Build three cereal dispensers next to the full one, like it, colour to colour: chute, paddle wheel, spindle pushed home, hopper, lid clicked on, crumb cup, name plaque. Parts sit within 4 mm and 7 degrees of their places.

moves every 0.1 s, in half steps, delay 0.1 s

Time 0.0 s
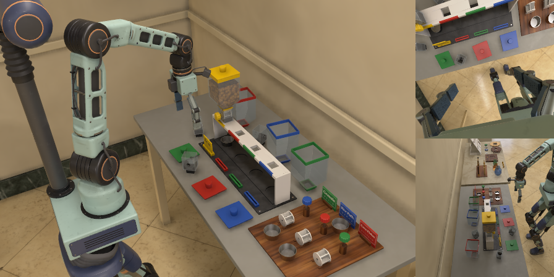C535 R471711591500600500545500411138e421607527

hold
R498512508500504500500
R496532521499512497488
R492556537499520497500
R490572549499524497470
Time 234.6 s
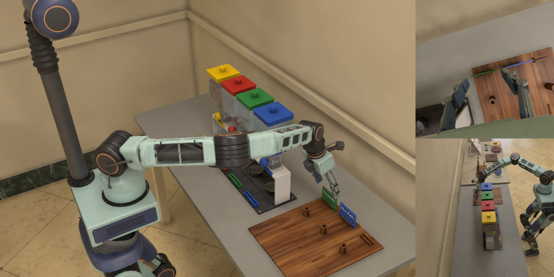C535 R592771562529595515544500410087e509678496

hold
hold
R509518505501500498500
R513536509
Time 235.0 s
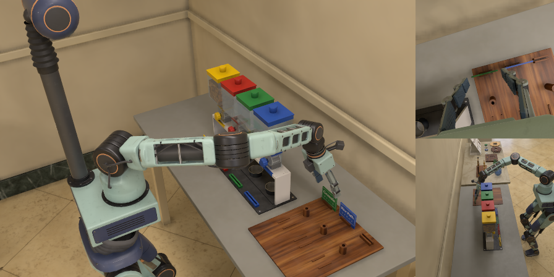C535 R592772562530594515544500410087e509679496

R513542509
R511536506
R508520502
hold
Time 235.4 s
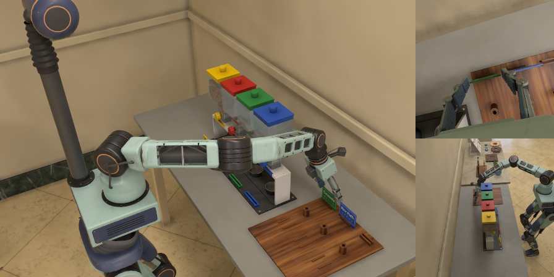C535 R595780564530594515544500410087e511685499

hold
R500498500500500500487
R500500500
hold
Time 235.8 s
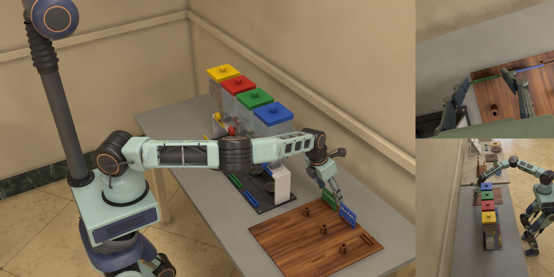C535 R595779564530594515544500410081e511685499

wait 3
R500500500500500500494
hold
hold
R498478499
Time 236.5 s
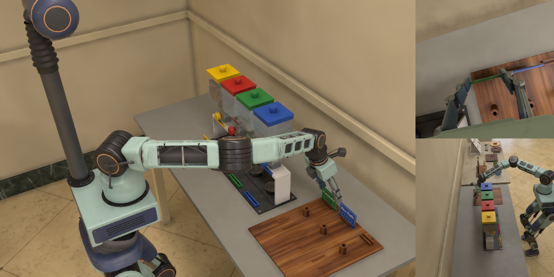C535 R595779564530594515544500410079e511684499

R494452499
R480430496
R462420491500498500500
R452412488499498497500
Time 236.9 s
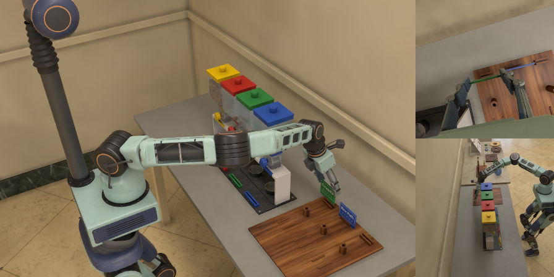C535 R590766563531594515545500411079e507674494

R449408489
R448406491500498500500e462438464
R448406491
R447408488499498502500
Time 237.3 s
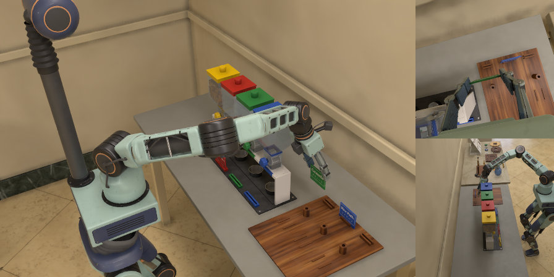C535 R579745560533593515546499411079e498659486

R449408489
R451408490500498500500
R451406490498498499500
R453402491498498499500
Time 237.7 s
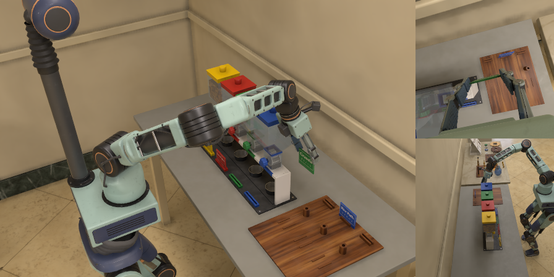C535 R568725558533593515547497412079e488646482

R455400495500498500500
R459402497500498500500
R456404497500498500500
R441418496500496500500
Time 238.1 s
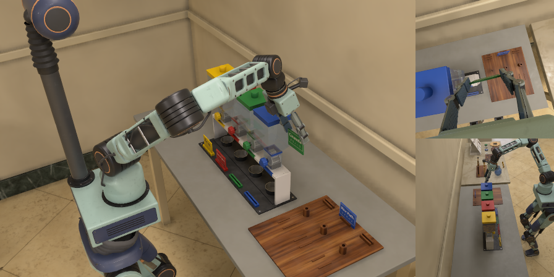C535 R558703557534593515548497412079e477636479

R423438496
R412480497501496498500
R405520500499496497500
R406544503500496500500
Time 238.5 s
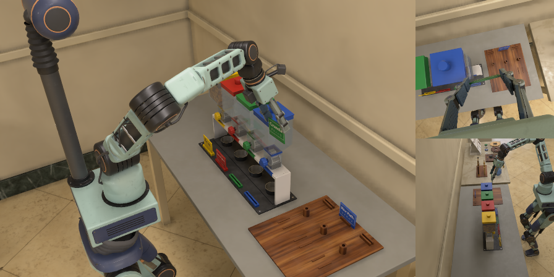C535 R539698556536592516550495414079e463630474

R409554506502496501500
R414560509502496501500
R417566515
R427572527502496501500
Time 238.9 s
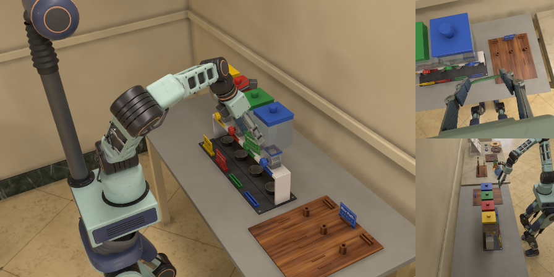C535 R520711558536592517552495415079e456629470

R439576538
R461578552e526468566
R479578566503500504500e542464592
R484578573
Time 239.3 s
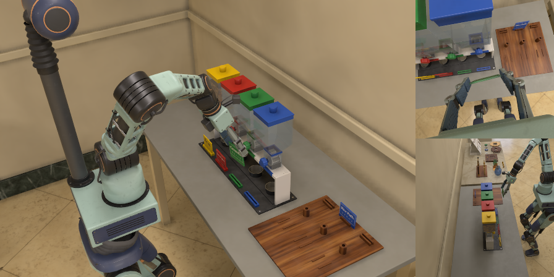C535 R511729569535592518553496415079e461622484

R482576569503502504500
R476578567503502504500
R472580562503504504500e575526585
R470584557503506506500
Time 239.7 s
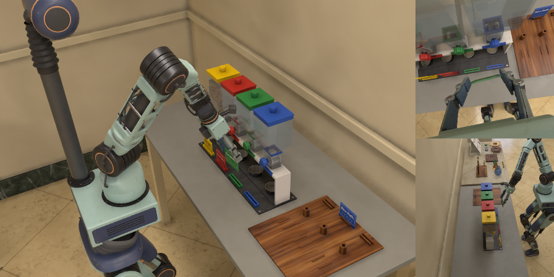C535 R506746584533592519551499414079e475623505

R477586553503508506500
R501580559503508506500
R527568564503506506500e578578554
R539558559502506505500e564574542
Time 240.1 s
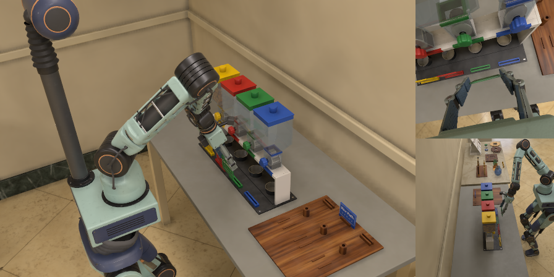C535 R505763597529594519547503412079e493637520

R538550547503504504500
R524544528502502501500
R511538510
R504522502
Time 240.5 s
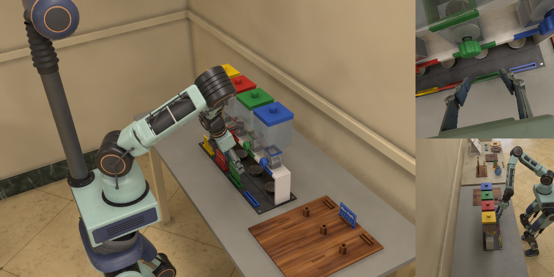C535 R511774604528594519545504411079e501648526

hold
hold
hold
R500506500
R500512500
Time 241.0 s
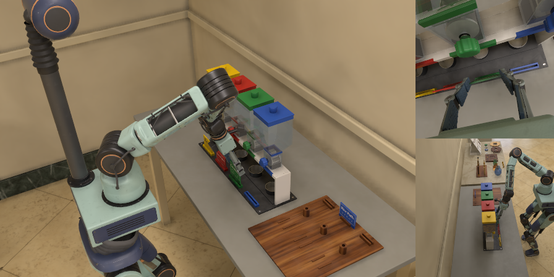C535 R511775604528594519545505411079e502649527

R500512500
R500508500
R501504498
R502504496
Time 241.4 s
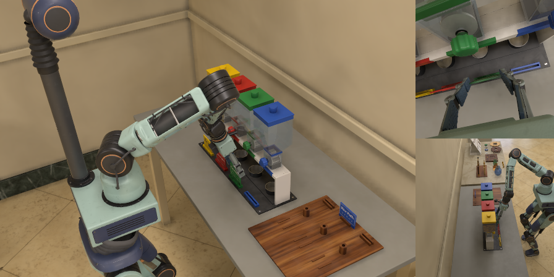C535 R511777604528594519544505411079e502651527

R501506498498500499500
R499508502496500498500
R498512504495500497500
R498512504495500497500
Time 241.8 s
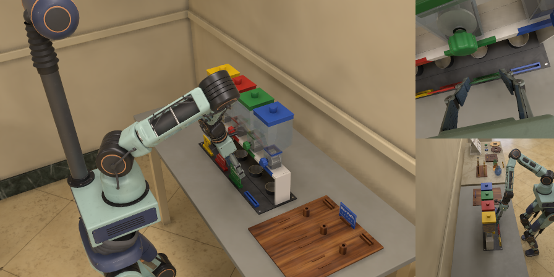C535 R511779604529594517545502410079e503652530

R499508502
hold
hold
R500500500500500500511
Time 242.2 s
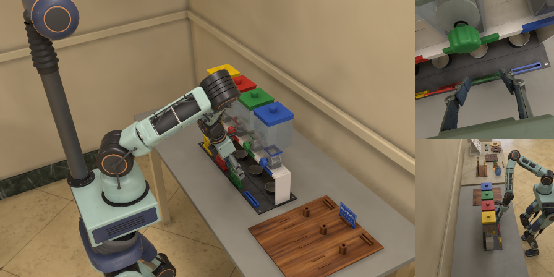C535 R511780604530594515545500410079e503653531

hold
hold
hold
R498496499
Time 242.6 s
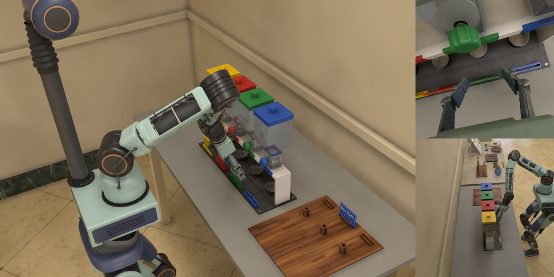C535 R511780604530594515545500410090e503653532

R493478496e494486490
R485460490502502501500e484470478
R478460464510506498500e481462454
R482474439519510494500e485472425
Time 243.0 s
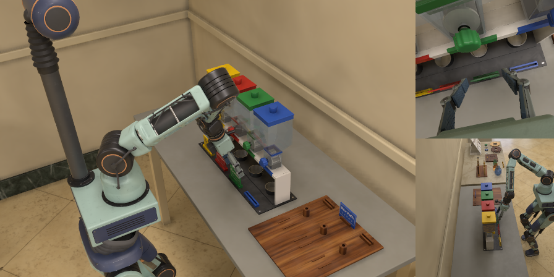C535 R509774602531594516543502410090e500647526

R513486428526510493500e492496394
R546496429527510492500e498518375
R566500426524508492500e489522370
R572500423519504494500e476520377
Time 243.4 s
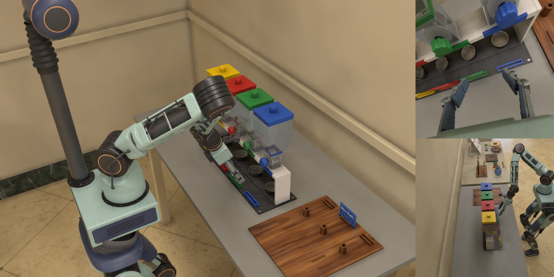C535 R514772587538587531537516408090e498649500

R564498416514502494500e464514384
R554498411512502495500e455514388
R539498403510500494500
R531498397507498495500
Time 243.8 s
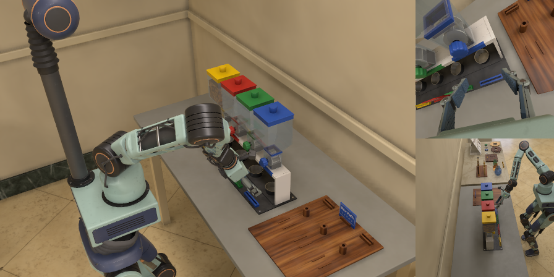C535 R527771568542582539536525410090e488651476

R519500395503496495500
R518500401500492496500
R542500416494490499500
R573500439487492502500
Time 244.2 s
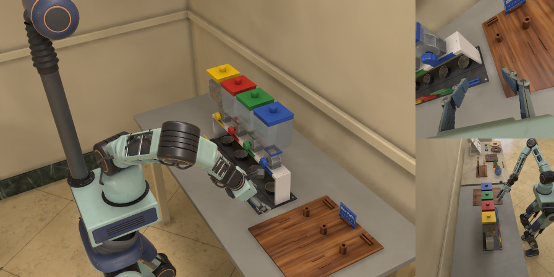C535 R532771545542580543542525413090e475647465

R593500465484494505500
R603500480484496505500
R608498489484498505500
R610498492484498505497
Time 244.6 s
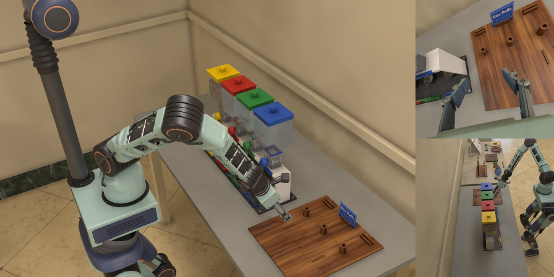C535 R553771538537585536545518413090e486639488

R607498498484500505500
R606498501485500503500e547516622
R605500506485500503500e545532612
R606500508483502502500
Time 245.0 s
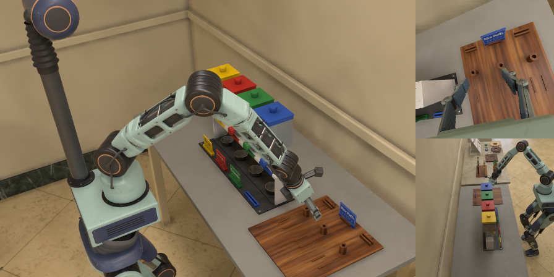C535 R576771537533590528546510412087e497643514

R603502511485502503500
R596502510487502502500
R579504508488502501500
R554502506491502500500
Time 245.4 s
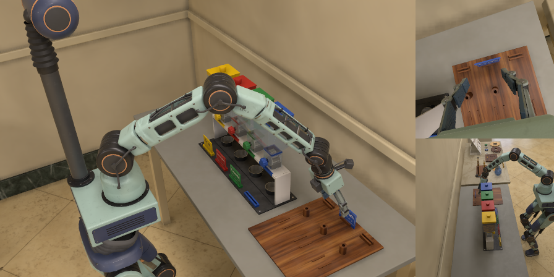C535 R598771540530594518545503411087e505657528

R526500502
R509502500
R501502498
hold
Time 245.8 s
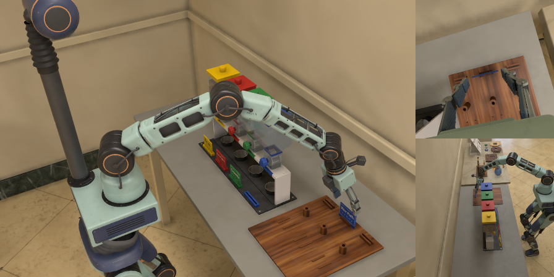C535 R603771540530594515545500411087e507660530

hold
hold
R505518503
R512536504
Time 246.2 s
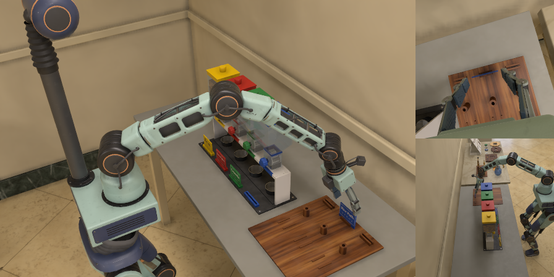C535 R603771540530594515545500411087e507661530

R513544505
R513536505
R507522504
hold
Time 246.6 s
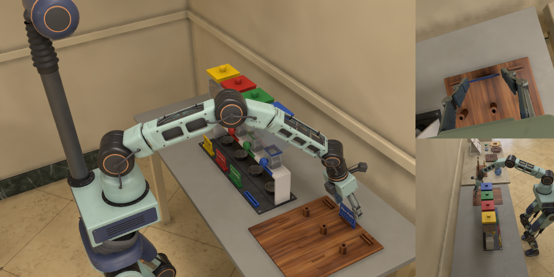C535 R606780541530594515545500411087e510669530

hold
hold
hold
R500500500500500500487
hold
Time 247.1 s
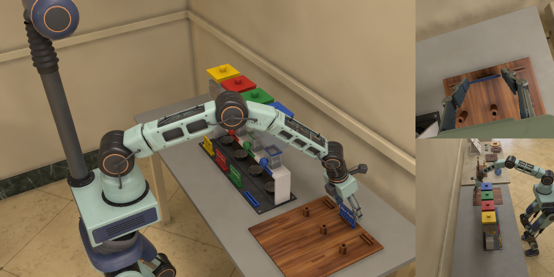C535 R606780541530594515545500411087e510669530

hold
hold
hold
R500500500500500500494
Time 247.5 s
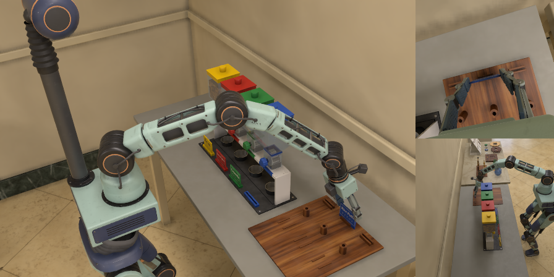C535 R606780541530594515545500411079e510669530

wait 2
R497480501
R489460499500502500500
R459456497499504502500
R426466495498504504500
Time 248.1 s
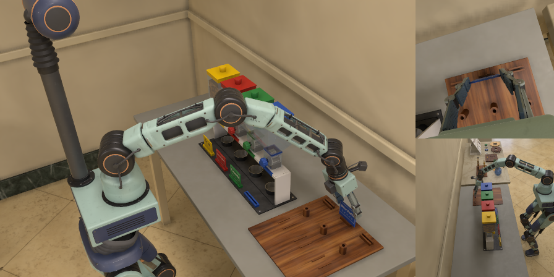C535 R604775541531594515544500410079e507660530

R405470496500504504500
R403472496500506504500
R401472500500506504500
R400472506500504504500
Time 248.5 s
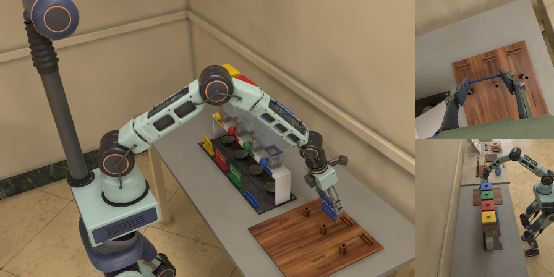C535 R584768540530595513540500408079e496641530

R401474509497504505500
R401476512497504505500
R400474518
R404472520499502502500
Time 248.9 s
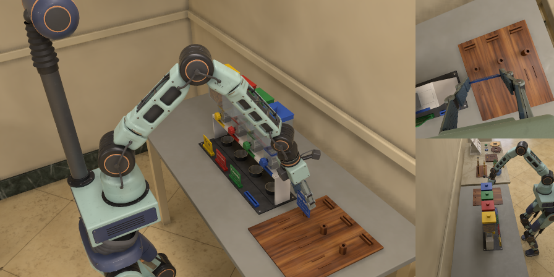C535 R562762543528595511537500407079e483627532

R405470527
R408470533
R411468541
R418466549498498499500
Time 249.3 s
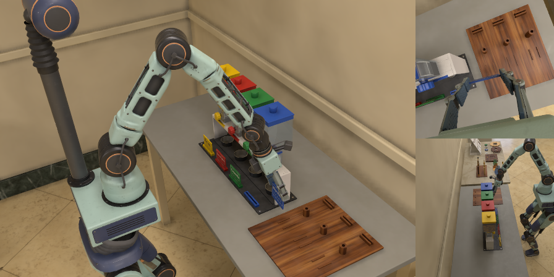C535 R541756549528595511537500407079e467617535

R428464559496494498500
R439462570497492496500
R456462581499492497500
R475470586499492497500
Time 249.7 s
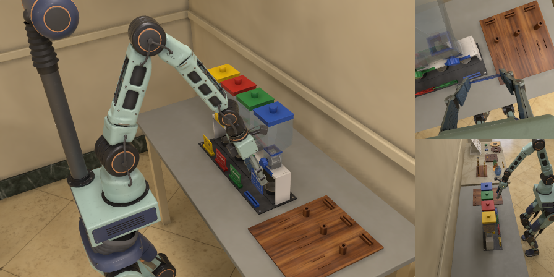C535 R526747563530595511541497409079e451611542

R492510571499492497500
R503556551499494497500
R505586525
R503596508
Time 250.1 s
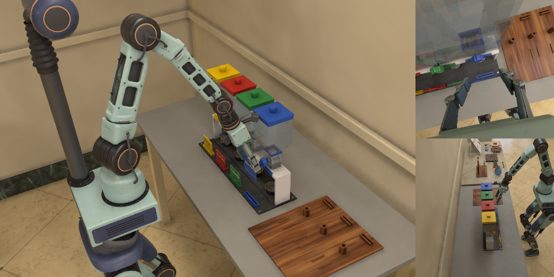C535 R524753576532594511545495411079e457616552

R500586500
R498572499
R498556499
R500542500
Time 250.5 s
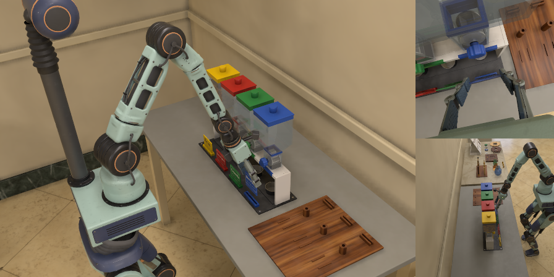C535 R524771577532594511545496411079e471625555

R500524500
R500506500501500498500
hold
hold
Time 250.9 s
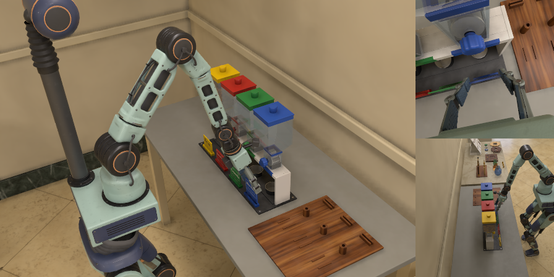C535 R524775577532594512545496411079e473627555

R501506498
R501512498499500502500
R500514500
R500510500
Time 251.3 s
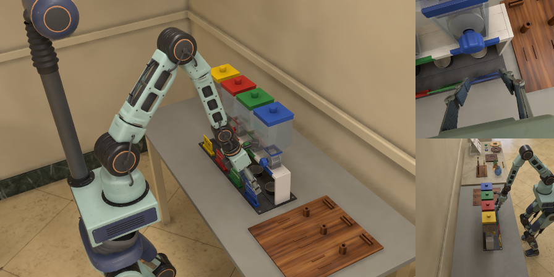C535 R524777577532594511545496411079e475629556

R499506502
R498502504
R499504502502500501500
R499508497505500503500
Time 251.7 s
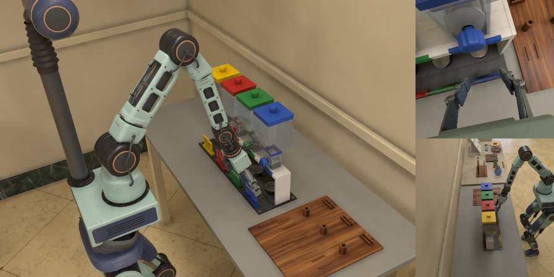C535 R524778577532594512545496411079e476629556

R500512496507500504500
R503512495505500503500
R503508499
R500502500
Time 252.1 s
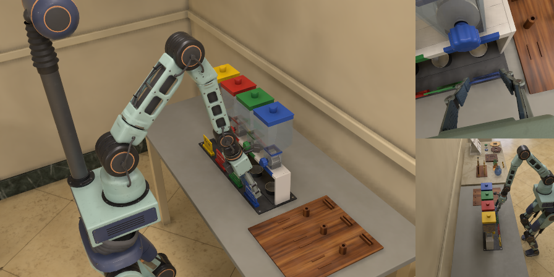C535 R524780576530594515545500411079e481631551

hold
hold
R500500500500500500511
hold
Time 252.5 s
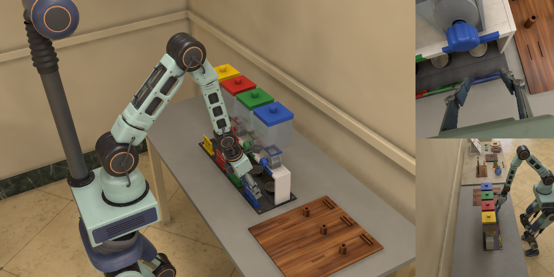C535 R524780576530594515545500410079e481631551

hold
hold
R500498500
R495482497
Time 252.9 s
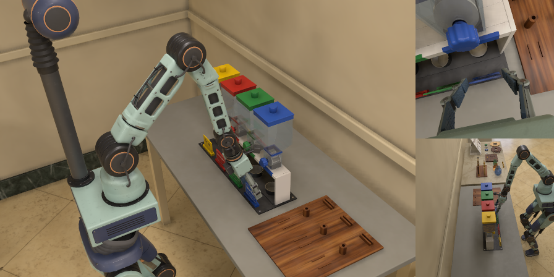C535 R524780576530594515545500411090e480631551

R488462494
R481442490
R475432487
R472426485
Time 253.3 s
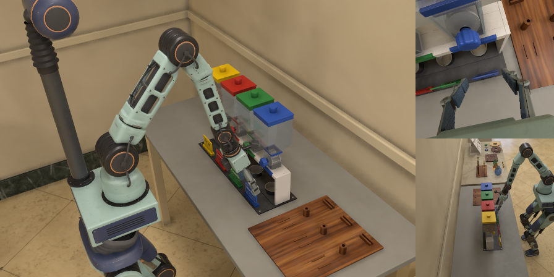C535 R521771575530594515545500411090e470622547

R472428485500500500510
R479440489
R486460493
R492480498
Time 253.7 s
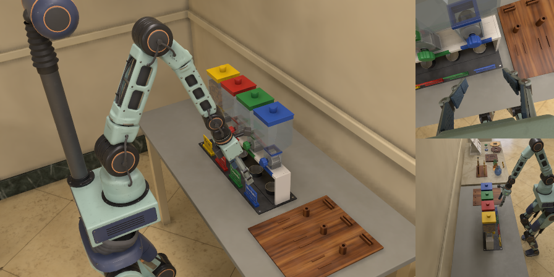C535 R516756572530594516545500411100e456613542

hold
hold
hold
hold
